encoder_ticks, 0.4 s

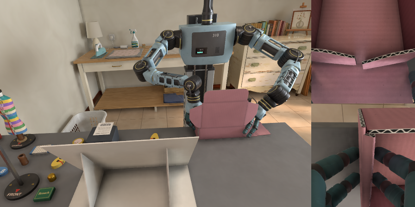R joints 55 39 -71 100 59 -82 -34, 484 -132 791, 13 7 -99, -3 100 7, 13, tips 19 -10 130, 19 19 131, -19 18 130, -19 -10 130. L joints 55 47 -79 88 108 -50 22, 479 88 781, 1 -69 -72, -100 -1 0, 112, tips 19 69 128, 19 -81 123, -19 -75 125, -19 69 128. Torso joints 658. Base. Camera 1236 -294 1332, -88 -3 -47, 0 100 -6
2675,2492,1238,3187,2717,1110,1657,13,19,-10,130,19,19,131,-19,18,130,-19,-10,130,2675,2582,1150,3053,3280,1483,2300,112,19,69,128,19,-81,123,-19,-75,125,-19,69,128,658,0,0,2048

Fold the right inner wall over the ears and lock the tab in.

2674,2490,1237,3185,2716,1113,1656,0,19,6,123,19,-3,121,-19,-6,120,-19,13,118,2675,2577,1149,3046,3279,1483,2299,112,19,57,132,21,-70,129,-20,-69,128,-20,65,130,657,0,0,2048
